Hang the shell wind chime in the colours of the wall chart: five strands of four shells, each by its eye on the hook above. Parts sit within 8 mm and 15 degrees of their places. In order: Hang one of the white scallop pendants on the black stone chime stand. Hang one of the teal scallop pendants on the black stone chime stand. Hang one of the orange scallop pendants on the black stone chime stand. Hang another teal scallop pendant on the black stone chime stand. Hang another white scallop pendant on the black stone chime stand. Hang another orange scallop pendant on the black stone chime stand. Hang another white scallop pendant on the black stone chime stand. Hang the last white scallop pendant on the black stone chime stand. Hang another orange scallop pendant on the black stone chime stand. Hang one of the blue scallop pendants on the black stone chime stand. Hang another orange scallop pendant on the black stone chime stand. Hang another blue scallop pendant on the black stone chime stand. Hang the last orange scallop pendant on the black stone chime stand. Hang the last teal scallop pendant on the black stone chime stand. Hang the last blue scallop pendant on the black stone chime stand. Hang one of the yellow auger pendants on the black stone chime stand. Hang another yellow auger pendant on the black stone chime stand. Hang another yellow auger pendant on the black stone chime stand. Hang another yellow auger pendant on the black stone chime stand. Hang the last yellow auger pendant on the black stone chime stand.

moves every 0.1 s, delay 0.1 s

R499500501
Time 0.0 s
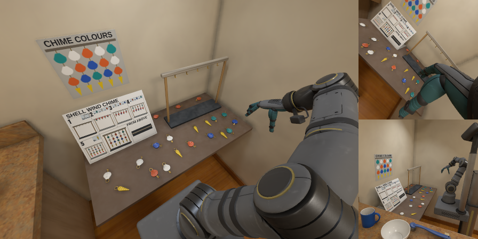C545 R575595346500600500444500583080t513490603i518589604m503590605e542555267 E466545

R499497501
R499491501e500491500
R500481501e500482500
R499472501e500474501
R500468501e500472501
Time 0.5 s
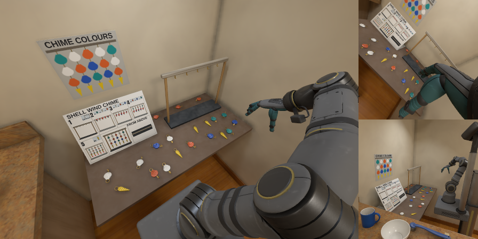C545 R575593346500600500444500583080t513490603i518589604m503590605e542553267 E466545

R499468501e500472501
R499471501e500473500
R499473501e500474500
R500478501e500475499
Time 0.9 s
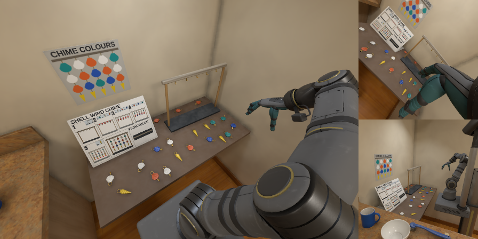C545 R572593340500600500444500583080t513490603i518589604m503590605e538554262 E466545

R500486501e501479499
hold
hold
hold
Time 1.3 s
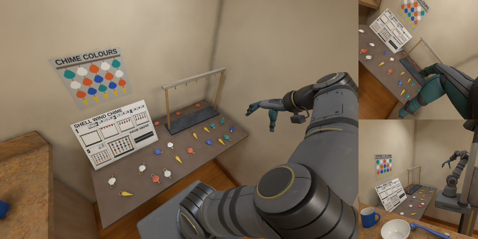C545 R572595341500600500444500583080t513490603i518589604m503590605e538555262 E466545

hold
hold
Ri499500500m500489500
Ri497500500m500467492
Ri496500500m501453473
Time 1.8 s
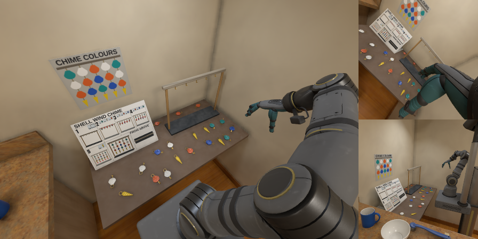C545 R572596341500600500444500583080t513490603i517589604m503583605e538555262 E466545

Ri496500500m502461461
Rm502481467
hold
Rm500499494
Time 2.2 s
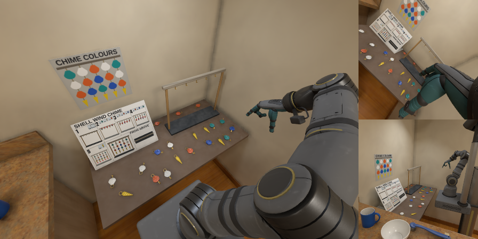C545 R572596341500600500444500583061t513490603i513589604m505537566e538555262 E466545

hold
R495501503498500499500t500504501i500491501
R486504506493500499500t500510501i500486501
R472510512487500497500t500512501i500485501
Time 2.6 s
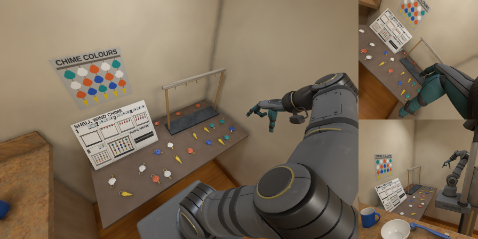C545 R572596341500600499444501583055t513492604i513583605m505537563e538555262 E466545

R454516517481499496500t500513500i500494500
R439523520478497494500t500504500i500497500
R427529519478495494500t500512500i501486499m500500498
R421533517481492494500t500504500i500498500m500500499
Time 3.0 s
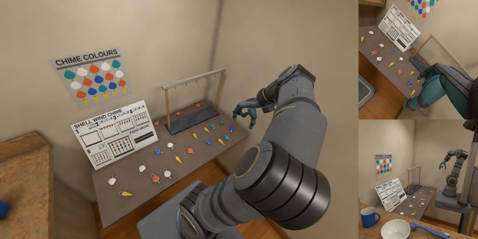C545 R557601345506597478443521580038t513504605i513572605m505537563e531552269 E466545

R419535512485490494500t500510500i500492500
R418536508489487495500t500499500i500505500m500500501
R418537504493486497500i500504500
R417538502496484498500
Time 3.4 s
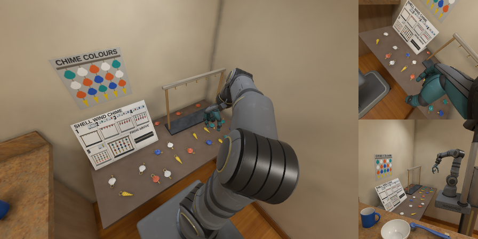C545 R530613348516591463436539567028t513511605i513567605m505537562e525550274 E466545

R418539500498483499500
R418539498499483500500
R419539496499483501500
R419540495499482501500
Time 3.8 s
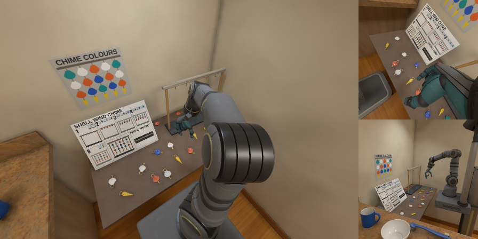C545 R503626348525590464426542552032t513508605i513571605m505537563e520550279 E466545

R420540494500482502500
R420541493500481503500
R421541492501481505500
R422542491501481506500e450516519
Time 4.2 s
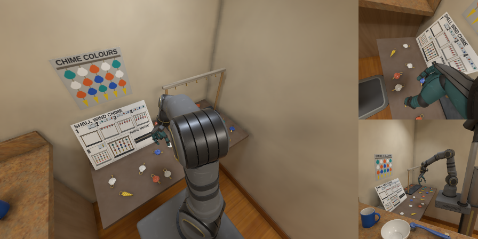C545 R473642345532590470415541532032t513508605i513571605m505537563e502552289 E466545

R423542490501481508500
R423543489501480509500
R424544488500480511500
R426545487500480512500
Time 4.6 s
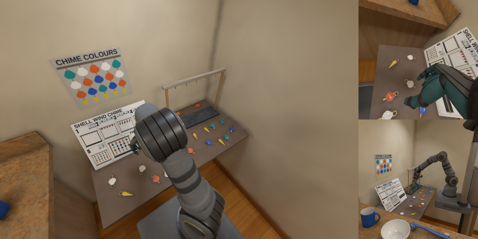C545 R447656341531592477407534511032t513508605i513571605m505537563e486559296 E466545

R428546487498480514500
R429548486498480515500
R431551486496480516500
R435552486495482516500e468556527
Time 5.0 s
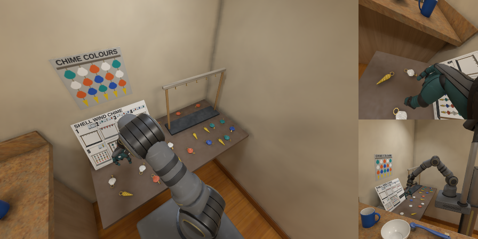C545 R426671337524595480403522491032t513508605i513571605m505537563e477569302 E466545

R443552487495484516500
R453549489495487514500
R466541492497491511500
R478530495498495508500
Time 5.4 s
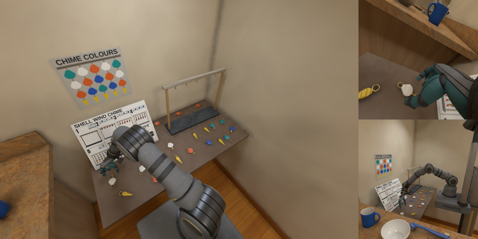C545 R407688331513596476404506472032t513508605i513571605m505537563e467588311 E466545

R489517499
R496507501500499503500
hold
hold
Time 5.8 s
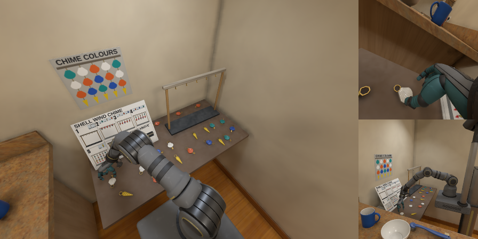C545 R402694330509597476405501469032t513508605i513571605m505537563e465597313 E466545

hold
hold
hold
R501498501
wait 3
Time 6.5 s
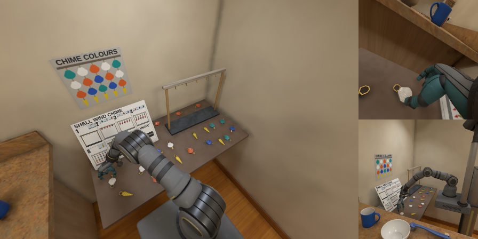C545 R402694331508597476405500469032t513508605i513571605m505537563e465597314 E466545

R501508499
R502517498
R503523497
R502523497
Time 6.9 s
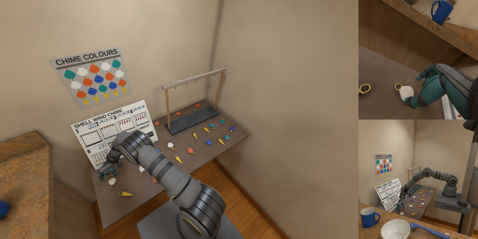C545 R403698330508597476405500468032t513508605i513571605m505537563e465600314 E466545

R502517498
R501510499
hold
hold
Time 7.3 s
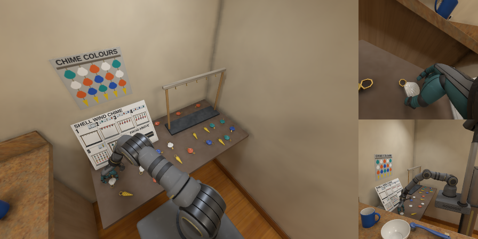C545 R403703330508597476405500469032t513508605i513571605m505537563e464603315 E466545

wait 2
R501500500
R501501500
R500502500
R500502501
hold
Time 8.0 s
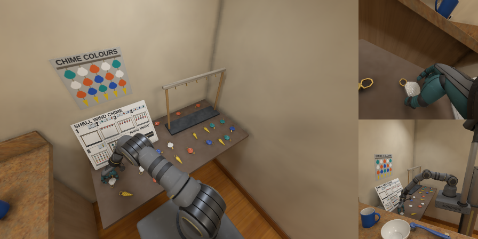C545 R403704330508597476405500469032t513508605i513571605m505537563e464603315 E466545

R501502500
R501502500
R501502500
hold
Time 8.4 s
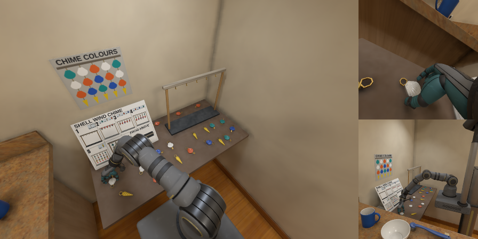C545 R403704330508597476405500469032t513508605i513571605m505537563e464604315 E466545

R501502500
hold
R501499500
Rt499499500
hold
hold
R500500501
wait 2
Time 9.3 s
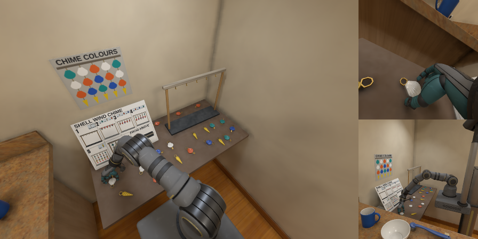C545 R403704330508597476405500469033t512508605i513571605m505537563e464604315 E466545

Rt500501500
R500500500500501501500i500498500
Rt500504500i500495500
hold
Ri500495500
